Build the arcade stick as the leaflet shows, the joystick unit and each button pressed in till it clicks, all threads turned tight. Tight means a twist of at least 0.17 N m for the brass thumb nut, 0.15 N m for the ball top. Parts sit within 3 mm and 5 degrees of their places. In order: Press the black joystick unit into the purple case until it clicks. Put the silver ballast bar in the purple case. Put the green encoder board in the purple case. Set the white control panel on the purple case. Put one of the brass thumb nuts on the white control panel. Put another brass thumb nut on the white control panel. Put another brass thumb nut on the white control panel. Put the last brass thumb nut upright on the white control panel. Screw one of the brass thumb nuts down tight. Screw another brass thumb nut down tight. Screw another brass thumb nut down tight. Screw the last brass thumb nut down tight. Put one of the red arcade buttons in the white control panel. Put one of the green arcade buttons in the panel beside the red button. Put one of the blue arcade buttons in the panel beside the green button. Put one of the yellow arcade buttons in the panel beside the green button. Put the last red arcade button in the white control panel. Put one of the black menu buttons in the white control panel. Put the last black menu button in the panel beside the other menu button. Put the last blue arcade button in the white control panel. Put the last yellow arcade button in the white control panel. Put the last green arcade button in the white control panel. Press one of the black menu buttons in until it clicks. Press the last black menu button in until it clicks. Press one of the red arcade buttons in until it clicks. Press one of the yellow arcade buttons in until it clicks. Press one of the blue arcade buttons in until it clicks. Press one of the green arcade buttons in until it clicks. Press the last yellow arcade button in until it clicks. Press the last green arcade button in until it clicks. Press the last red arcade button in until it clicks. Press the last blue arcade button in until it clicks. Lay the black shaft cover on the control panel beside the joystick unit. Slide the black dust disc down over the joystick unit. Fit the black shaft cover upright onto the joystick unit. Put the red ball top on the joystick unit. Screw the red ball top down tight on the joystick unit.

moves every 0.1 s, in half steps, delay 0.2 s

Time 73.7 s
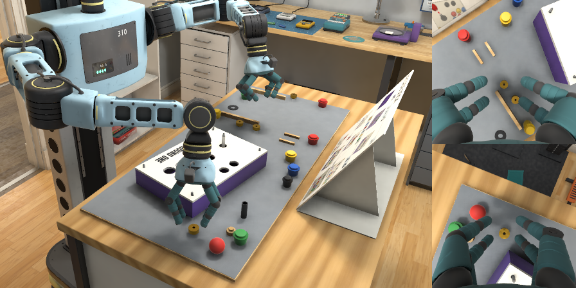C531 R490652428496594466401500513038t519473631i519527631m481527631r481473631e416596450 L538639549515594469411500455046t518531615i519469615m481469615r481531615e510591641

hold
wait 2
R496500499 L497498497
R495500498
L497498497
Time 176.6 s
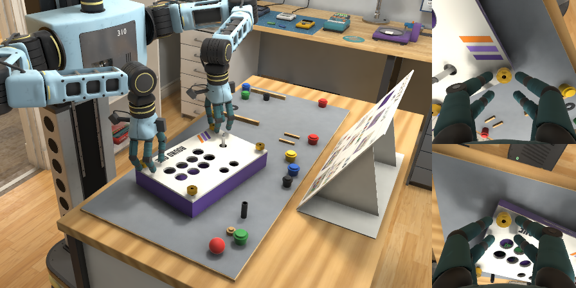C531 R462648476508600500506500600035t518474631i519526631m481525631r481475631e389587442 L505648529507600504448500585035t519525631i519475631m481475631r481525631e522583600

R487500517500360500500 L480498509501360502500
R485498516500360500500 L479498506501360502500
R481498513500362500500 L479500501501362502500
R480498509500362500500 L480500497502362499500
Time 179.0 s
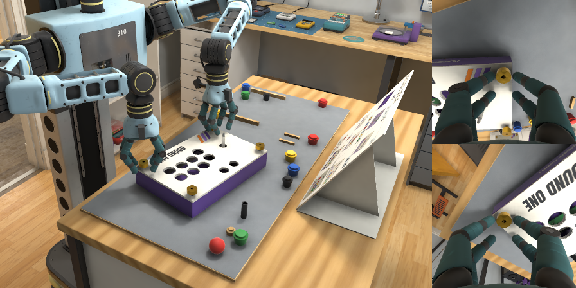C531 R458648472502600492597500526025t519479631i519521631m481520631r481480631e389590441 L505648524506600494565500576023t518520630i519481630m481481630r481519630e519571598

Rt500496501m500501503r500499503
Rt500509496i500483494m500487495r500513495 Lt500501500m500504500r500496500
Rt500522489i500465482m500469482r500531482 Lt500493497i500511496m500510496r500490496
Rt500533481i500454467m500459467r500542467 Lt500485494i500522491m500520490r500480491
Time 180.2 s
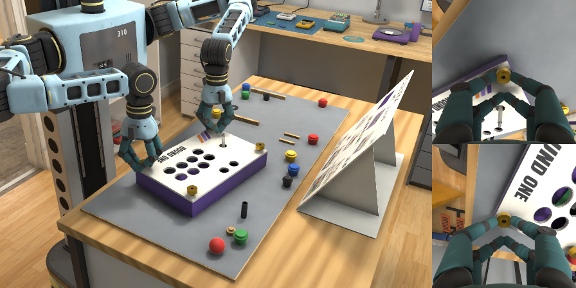C531 R455648472496600492590500457016t518484629i519516630m481505627r481495626e389590442 L502648522501600492599500514017t518516630i519482630m481495626r481505627e520575599

R488498519500638500500 L479498512499640498500e504512499
R493498522500638500500 L483498517500640500500e504516499
R497498522500638500500 L486498520500640500500e503512503
R501496521500638500500 L491498522500638500500
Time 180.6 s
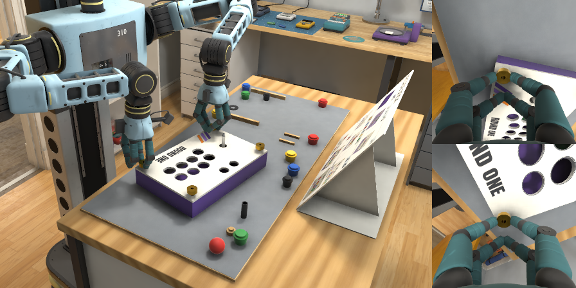C531 R453648475492600498526500403016t518484629i519516630m481505627r481495626e389590441 L498649523494600493574500433016t518515630i519483630m481496626r481505626e521578599

R506498521500638500500 L496498525499638498500
R509498518500638500500e500496500 L501498525499640498500
R512498517500638500500e500494500 L504498524500640500500
R515498512500638500500e498490501 L510498522500640500500
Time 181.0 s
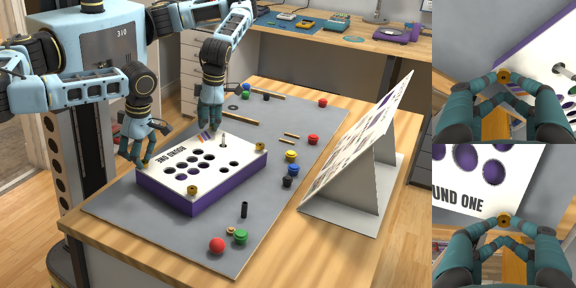C531 R453648479493600504444500417016t518484629i519516630m481505627r481495626e389590442 L496649527492600500497500400016t518515630i519483630m481496626r481505626e521580600

R516498509499638498500 L514498521499640498500
R518496504499638498500 L517498517499640498500e501504504
R519496500499638498500 L519498512499638498500e502504499
R518496496500638500500 L522498507500638500500e501504497
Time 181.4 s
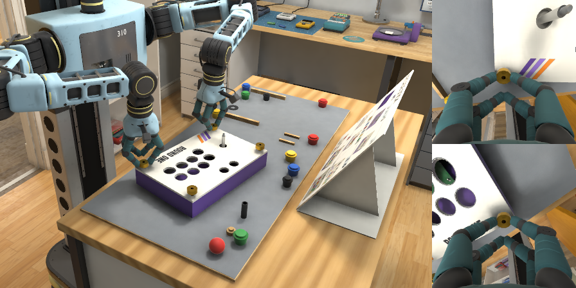C531 R457648481499600508401500489016t518484629i519516630m481505627r481495626e389588442 L498649530495600506421500439016t519515630i519483630m481496626r481505626e522582600

R516496492500638500500t502530483i499457468 L522498503500638500500e501506497
R513498489500638500500i499457468 L523498498499640498500e501502502
R510498486499634498500i498458468 L521498493497638499500e500502500
R507498489499602498500i498457468 L515496495497604499500
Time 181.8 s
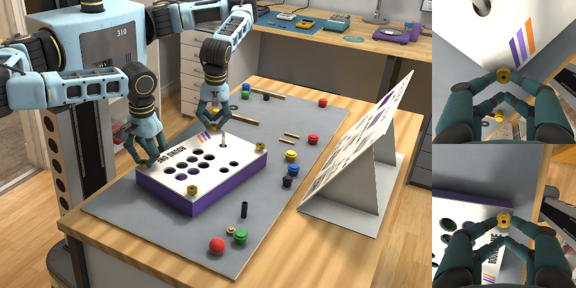C531 R460648480505600506427500568016t518484629i519516630m481505627r481495626e389587442 L502649531501600508402499521016t519515630i519483630m481496626r481505626e522582600

R504498494500560500500i498457468 L509496497500560500500
Ri498457468 L504498499
R500498500500508500500i498457468
Rt500529484i498457468
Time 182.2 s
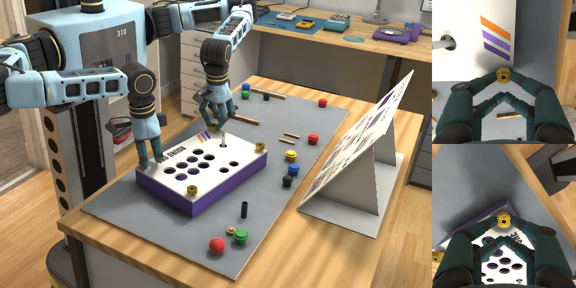C531 R461648477508600502474500597016t519484629i519516630m481505627r481495626e389587442 L504649530505600506429500571016t520515630i519483630m481496626r481505626e522583600

Ri498457468
Ri498457468
R501498502500504500500i498457468
R500498500500516500500i498457468
R501498497500530500500i498457468 Li501543469
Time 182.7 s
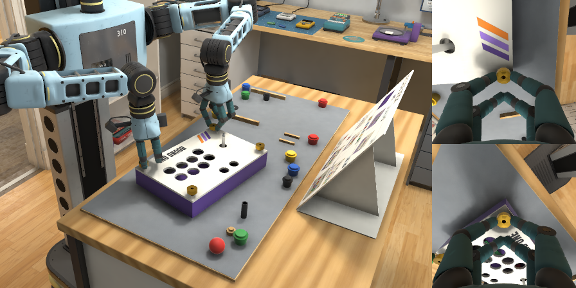C531 R461648477508600502475500597016t518484629i519516630m481505627r481495626e389587442 L504649530506600506430500571016t520515630i519483630m481496626r481505626e522583600

R501498497500528500500i498457468 Li501543469
R500498500498518501500i498457468 Li501543469
R500498500i498457468 Lt498471483i501543469
Rt502529484i498457468 Li502543468
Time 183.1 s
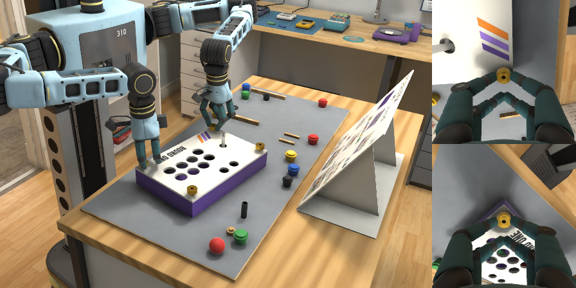C531 R461648477508600501488500599016t517484629i519516630m481505627r481495626e389587442 L504649530506600506430500571016t520515630i519483630m481496626r481505626e522583600

R500498500500504500500i497457468 Li502543468
Ri497457468 Li502543468
Ri497457467 Li502543468
Rt501526487i498461474m500472479r500528479 Lt499474486i502538474m500527479r500472479
R499498503500500500500t501511496i499482492m500487493r500513493 Lt499489496i501518493m500513493r500487493
R499498503500498500500t500499500i500501500m500501500r500499500 L501498502499496498500t500501500i500499500m500499500r500501500
R499498503500498500500t500497500i500503500m500503500r500497500 Lt500503500i500497500m500497500r500503500
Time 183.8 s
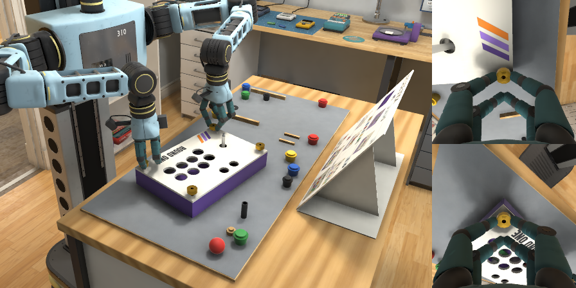C531 R462648477508600501489500599016t517484629i519516630m481505627r481495626e389587442 L504649530506600506430500571016t520515630i519483630m481496626r481505627e522583600

Rt500496500i500504500m500504500r500496500 Lt500504500i500495500m500496500r500504500
Rt501492500i500507500m500513502r500487502 Lt499508500i500491500m500487502r500512502
Rt501491501i500507500m500515503r500486503 Lt499509500m500485503r500514503
Rt501496501i500505500m500514503r500486503 Lt499506501i500497501m500486504r500514504
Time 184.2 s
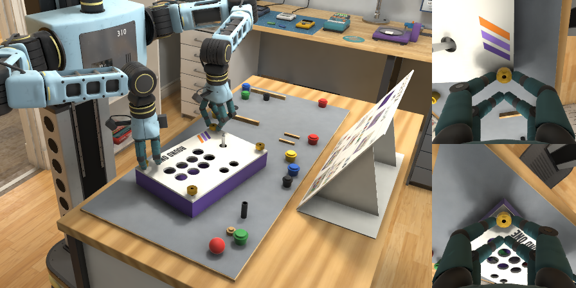C531 R462648477508600501488500599024t517480630i519520630m481508627r481492627e389586442 L504648530506600506429500570024t520520630i519479630m481492627r481509627e522583600

R498498501499498498500m500509502r500491502 L498498501498498501500t499501501m500490503
R500482500497492499500i500500501m500506502r500494502 L498482501498492501500i500501501r500506502
R503462497498480501500m500503501 L501464497498480501500r500503500
R510452486494448502500 L511454490497448497500m500498500r500502500
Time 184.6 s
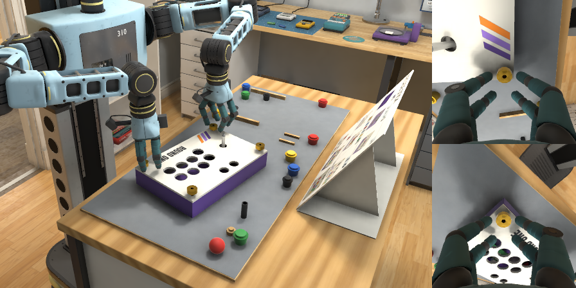C531 R462648477508600501487500599035t518474631i519526630m481523630r481477630e389586442 L505648530506600506428500570036t519526631i519475631m481477631r481523631e522582600

R520454474492412501500m500501500r500499500 L524454479494412494500
R526464467488388502500 L530464470493384492500
R528474466488378502500t500499501i500501500m500502500r500499500 L532474470491374493500t500501500i500499500m500498500r500502500e494482479
R526482467489374504500 L528482473489372493500e494484479
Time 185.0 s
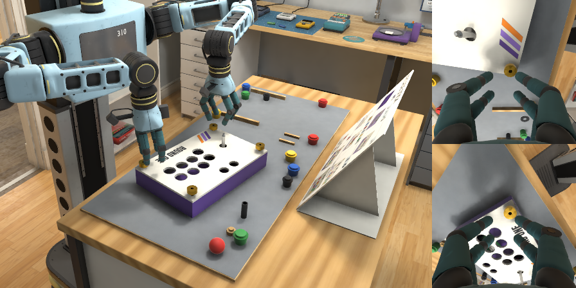C531 R464640474508600500452503588034t519475631i519525631m481525631r481475631e391584442 L507641528506600505408504538035t519526631i519475631m481475631r481525631e521580599

R523488470489372504500t500499500r500499500 L527486475489370493500m500499500e495486481
R521490471489372504500 L525488476489370493500e495488481
R522492473491374503500 L525490476489370493500e495488481
R522492473491374503500 L524492479490372495500e495490481
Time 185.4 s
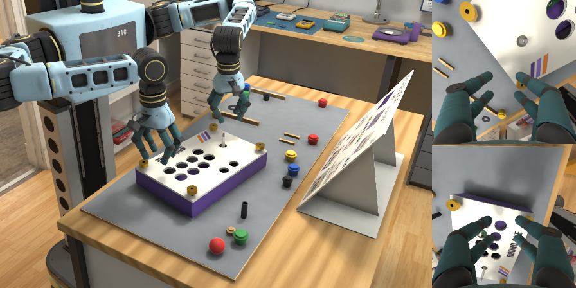C531 R469637468505600499404505528036t519474631i519526631m481526631r481474631e394584443 L513638522506600504409507459036t519526631i519474631m481474631r481527631e520577595

R520494474491374505500 L522494479490372495500e495490481
R520496474491372505500 L522494479490370495500e495492481
R520496474494372506500 L522494479490370495500e494492479
R520496474494372506500 L522496479490370495500e494492479
